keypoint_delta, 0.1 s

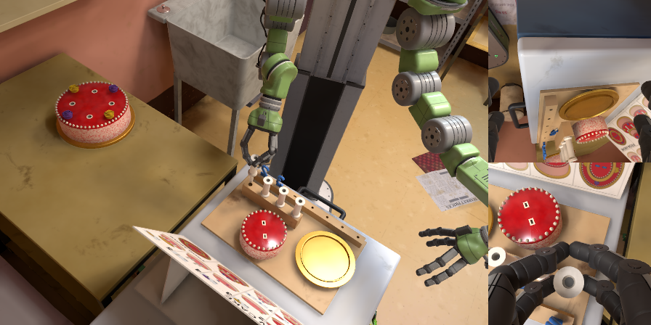R 106 806 678, -18 79 -58, -95 0 30, 0, tips 18 -6 146, 18 7 146, -18 15 147, -18 -17 147. L 567 875 443, -58 81 6, -43 -25 -87, 126, tips 19 74 146, 18 -74 146, -18 -74 146, -18 74 146. Base. Camera 990, 7 77 64, 100 -10 0

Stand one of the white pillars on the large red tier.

R494499499498500501498500501t500502499i500496498m500495498r500504499 L500500500t500500500i500500500m500501500r500499500 B500500500
